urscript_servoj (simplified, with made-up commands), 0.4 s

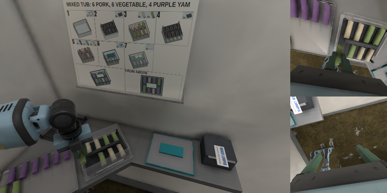R joints 8 114 10 134 104 -72 47, 329 -362 1023, 0 0 -100, 0 -100 0, 110. L joints 86 69 -75 120 78 -88 94, 400 334 907, -1 0 -100, 69 -72 -1, 18. Torso joints 455. Base. Head 14 35. Camera 170 21 1388, 80 20 -57, 24 -97 0
right: servoj([0.1467, 1.9819, 0.1659, 2.3451, 1.8225, -1.2487, 0.8123])
right: rq_move(0)
left: servoj([1.4983, 1.1971, -1.3171, 2.0963, 1.3689, -1.5290, 1.6452])
left: rq_move(213)
set_torso([0.455])
set_base([0.000, 0.000, 0.0000])
set_head([0.2422, 0.6100])

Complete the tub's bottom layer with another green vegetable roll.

right: servoj([0.1507, 1.9800, 0.1648, 2.3442, 1.8241, -1.2508, 0.8102])
left: servoj([1.4258, 1.1050, -1.3664, 2.0183, 1.2661, -1.4501, 1.6698])
left: rq_move(216)
set_base([0.000, 0.000, -0.0002])
